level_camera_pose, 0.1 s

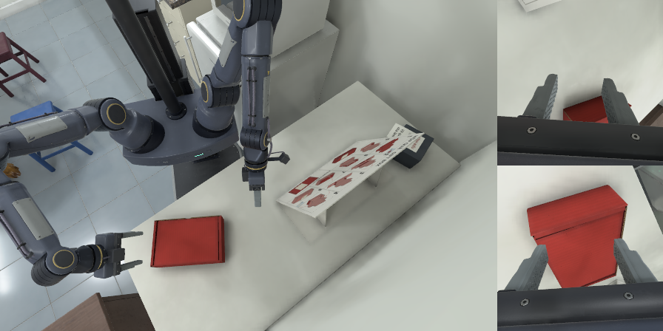R -390 780 83, 39 88 27, -2 -28 96, 75. L -19 797 243, 0 85 -53, 2 -53 -85, 50. Base. Camera 920, -6 91 41, 100 6 0
R402695271539588527498472596075 L495699311500585447502447415050 B500500500

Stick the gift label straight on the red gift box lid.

R402695271539588526498472596075 L505700314503581441504441420050
